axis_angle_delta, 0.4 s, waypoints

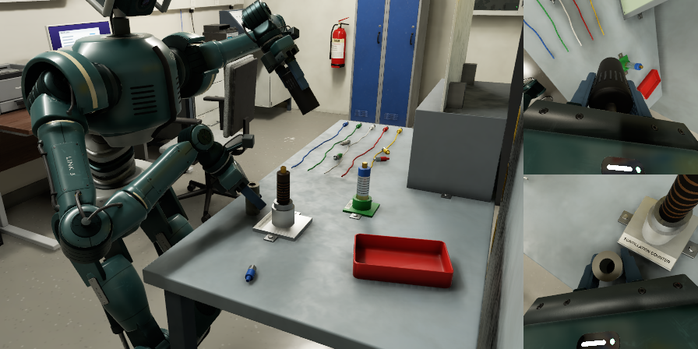R 388 -3 31, 48 43 -77, 66 -75 -1, 33. L 392 218 252, 57 -1 -82, 68 -56 48, 49. Base. Camera 845 -855 494, -43 82 -38, 89 46 -1

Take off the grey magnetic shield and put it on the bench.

right position: 0.0 0.0 0.0; rotation: 0.25 0.22 -0.94 0.5; gripper: 5.4
left position: -0.1 -0.1 0.0; gripper: 3.6
base: -0.1 0.0 0.0
